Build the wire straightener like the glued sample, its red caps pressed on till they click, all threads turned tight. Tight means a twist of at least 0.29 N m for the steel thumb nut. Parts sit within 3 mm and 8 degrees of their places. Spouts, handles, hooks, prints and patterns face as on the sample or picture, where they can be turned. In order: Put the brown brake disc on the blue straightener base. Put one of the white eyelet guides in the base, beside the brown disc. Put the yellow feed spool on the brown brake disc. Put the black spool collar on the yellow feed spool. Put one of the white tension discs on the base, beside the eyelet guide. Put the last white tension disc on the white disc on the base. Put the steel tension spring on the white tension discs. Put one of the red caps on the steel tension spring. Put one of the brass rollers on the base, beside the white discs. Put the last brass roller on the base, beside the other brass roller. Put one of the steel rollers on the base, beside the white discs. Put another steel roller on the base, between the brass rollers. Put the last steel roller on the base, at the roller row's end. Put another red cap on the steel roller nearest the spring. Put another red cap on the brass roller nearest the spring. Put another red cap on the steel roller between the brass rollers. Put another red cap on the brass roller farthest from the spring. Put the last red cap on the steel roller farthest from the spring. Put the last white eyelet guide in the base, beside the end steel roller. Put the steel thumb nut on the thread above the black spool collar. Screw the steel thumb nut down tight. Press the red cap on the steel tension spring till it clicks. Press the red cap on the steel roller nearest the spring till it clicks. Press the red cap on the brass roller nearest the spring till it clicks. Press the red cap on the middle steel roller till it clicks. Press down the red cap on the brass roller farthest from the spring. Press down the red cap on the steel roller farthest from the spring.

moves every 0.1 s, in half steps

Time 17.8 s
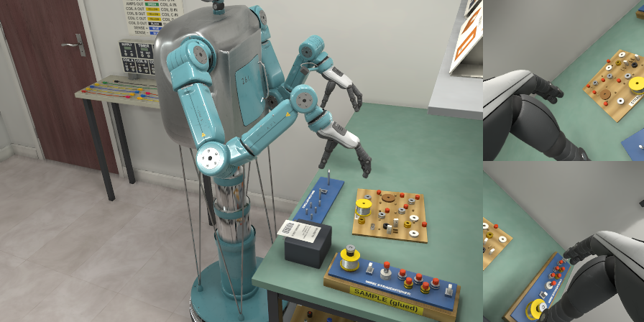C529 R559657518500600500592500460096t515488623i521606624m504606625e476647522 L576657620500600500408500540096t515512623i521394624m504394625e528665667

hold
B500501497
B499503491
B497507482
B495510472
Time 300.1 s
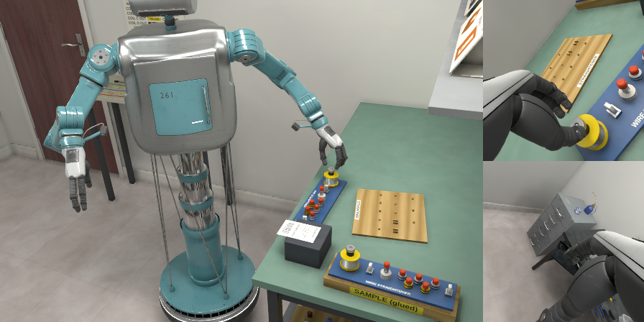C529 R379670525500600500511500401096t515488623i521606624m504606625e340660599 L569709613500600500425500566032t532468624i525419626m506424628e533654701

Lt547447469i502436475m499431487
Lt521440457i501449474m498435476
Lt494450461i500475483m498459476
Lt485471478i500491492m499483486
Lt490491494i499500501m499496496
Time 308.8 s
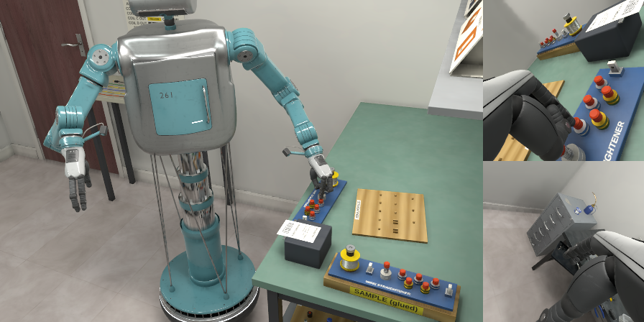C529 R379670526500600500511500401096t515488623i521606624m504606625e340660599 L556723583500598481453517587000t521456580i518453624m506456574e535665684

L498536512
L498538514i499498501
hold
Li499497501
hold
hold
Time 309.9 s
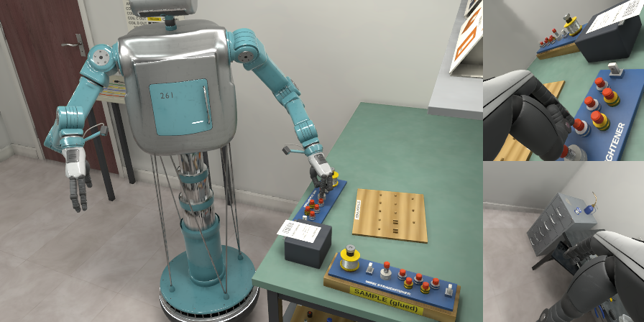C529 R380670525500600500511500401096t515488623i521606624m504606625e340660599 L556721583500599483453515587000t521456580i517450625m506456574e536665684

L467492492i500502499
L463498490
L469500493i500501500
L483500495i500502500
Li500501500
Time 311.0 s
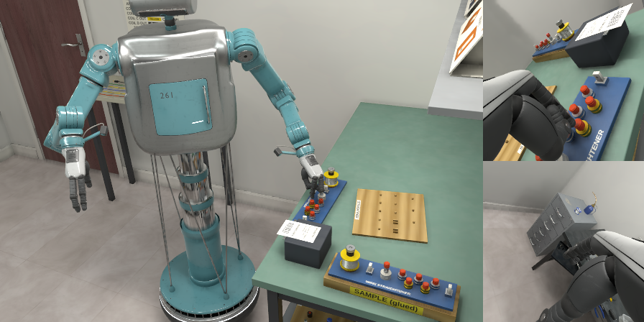C529 R379670525500600500511500401096t515488623i521606624m504606625e340660599 L548721581500599483453515587000t521456580i518454624m506456574e531668683

L497522504
L499520506
L499526508i500498501
L498532510i500499500
L498536510i499498501
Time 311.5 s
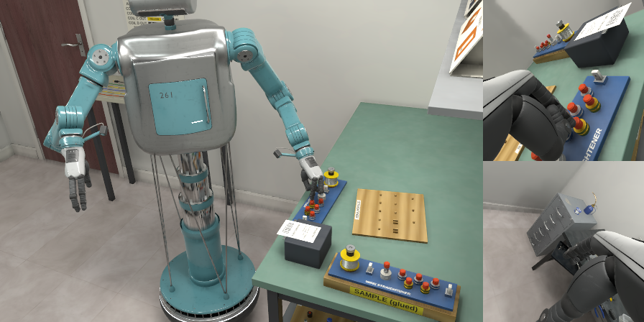C529 R379670526500600500511500401096t515488623i521606624m504606625e340660599 L548722581501598480453518587000t521456580i518455624m506456574e529669683

L498538512i499496501
Li499498501
hold
hold
L499522506i499495502
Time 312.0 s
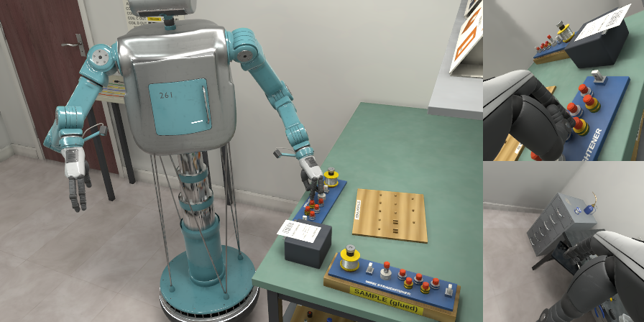C529 R379670526500600500511500401096t515488623i521606624m504606625e340660599 L548723582501598480453518587000t521456580i518454624m506456574e529669684

L500504502e511496496
L502492498i499495501
L503482494
L507482481i500498500
L512490465i500499500
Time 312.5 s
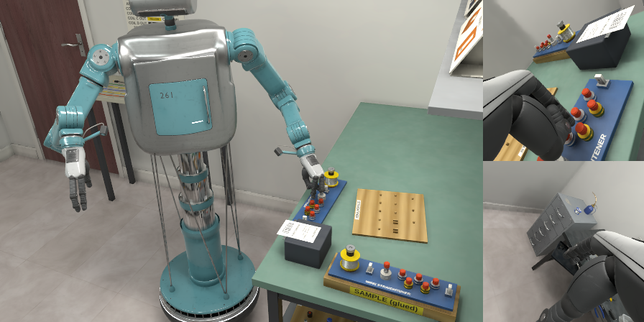C529 R379670525500600500511500401096t515488623i521606624m504606625e340660599 L549720579500599483453515587000t521456580i517453624m506456574e532668682

L514498462
L514500468
L507500483i500498501
L503500494
hold
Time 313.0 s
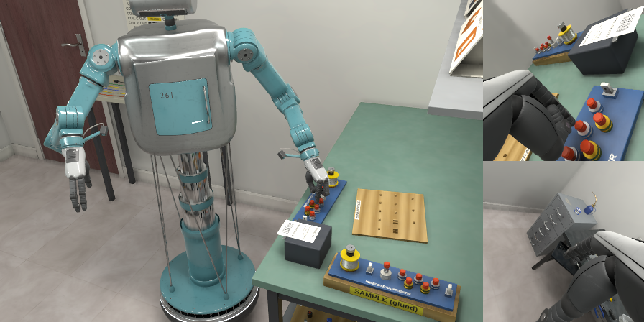C529 R379670525500600500511500401096t515488623i521606624m504606625e340660599 L551720574500599483453515587000t521456580i518452625m506456574e534669676

hold
hold
L498508502
L498518502
L499522504
L499520506
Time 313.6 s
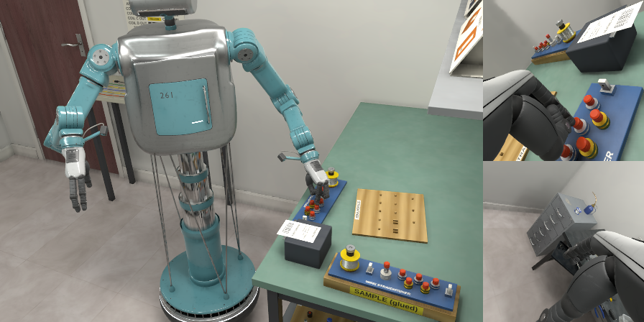C529 R379670525500600500511500401096t515488623i521606624m504606625e340660599 L551722574500599483453515587000t521456580i518452625m506456574e533670676

L499524508
L498530510i499500500
L498534512
L498538512
L498540512
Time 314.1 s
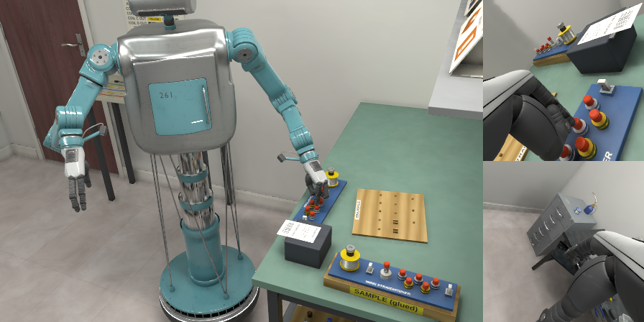C529 R379670526500600500511500401096t515488623i521606624m504606625e340660599 L551723574501598480453518587000t521456580i517452624m506456574e532670676

hold
hold
L499522508
L499504504
L502492500
L498482498
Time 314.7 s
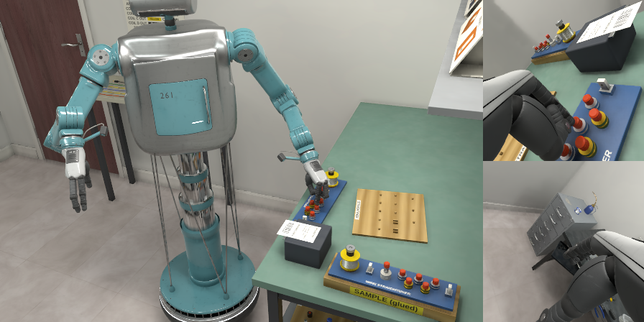C529 R380670525500600500511500401096t515488623i521606624m504606625e340660599 L551722574500599483453515587000t521456580i517452625m506456574e533670676

L483482493
L469492491
L463498490
L467500492
L482500497
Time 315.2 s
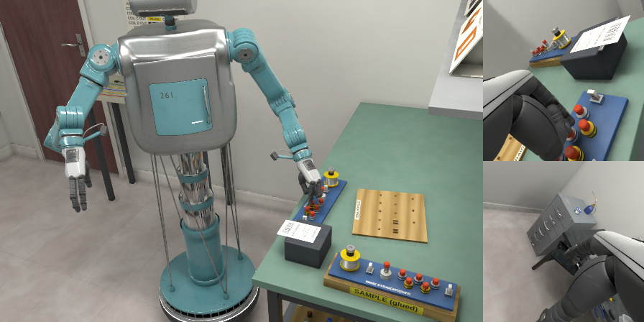C529 R379670525500600500511500401096t515488623i521606624m504606625e340660599 L544720572500599483453515587000t521456580i517452625m506456574e529673675

L494500499
hold
hold
L498510502
L498518502
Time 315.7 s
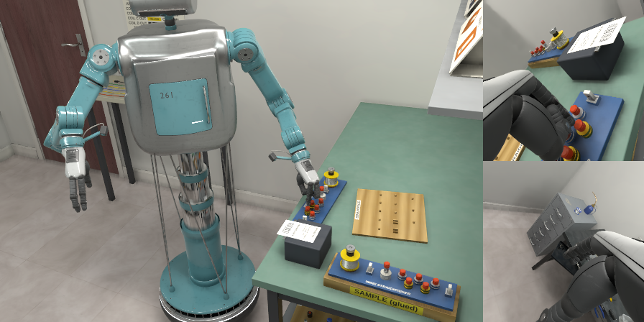C529 R379670525500600500511500401096t515488623i521606624m504606625e340660599 L543720572500599483453515587000t521456580i517452625m506456574e529673674

L497522504
L499520506
L499524508
L498530510
L498532510i500501500
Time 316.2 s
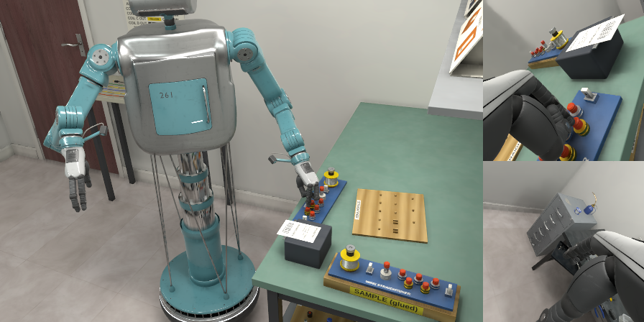C529 R379670525500600500511500401096t515488623i521606624m504606625e340660599 L543722572501598481453517587000t521456580i517451625m506456574e527673675

L498536512
L498538512
Li500502499
hold
hold
